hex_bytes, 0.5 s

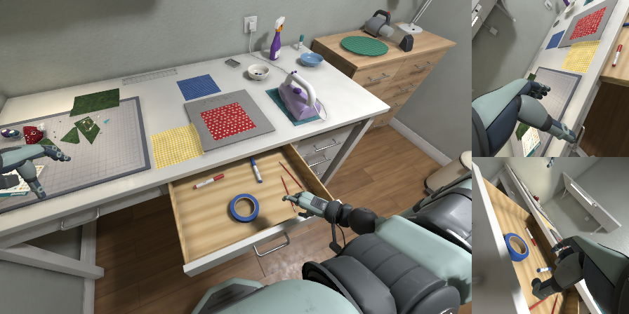R 187 612 268, -36 89 29, -74 -46 50, 40, tips 13 4 100, 13 77 101, 5 37 63, -9 34 56. L -418 381 244, 1 100 -1, 3 -1 -100, 81, tips 13 10 103, 18 -89 104, 3 -89 105, -11 -90 102. Base. Head -22 52. Camera 744, 0 79 61, 100 0 0

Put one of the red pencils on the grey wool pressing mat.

58F88586A9E993851AA1E80383C7D08027A07A5800800800800800800800800800800800800000800800800800800800800800800800800800800800800800800
